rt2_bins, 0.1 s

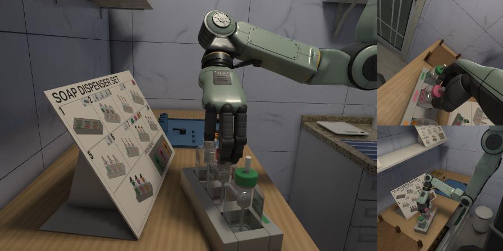R 413 271 146, 0 0 -100, -42 91 0, 37, tips 20 28 149, 31 84 150, 8 84 150, -14 48 80. Base. Camera 295 766 341, 36 -89 -28, -92 -39 4

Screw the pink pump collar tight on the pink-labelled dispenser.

0 128 128 128 128 128 128 177 128 130 128 128 129 128 128 128 128 128 128 128 128 128 128
